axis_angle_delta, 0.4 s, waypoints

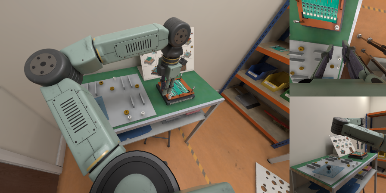R 584 -183 140, 1 0 -100, -96 -26 -1, 25. Base. Camera 233 -15 503, 66 -13 -74, -19 -98 0

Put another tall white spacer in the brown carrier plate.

position: -4.3 11.8 -7.6; rotation: 0.27 0.96 0.02 0.3
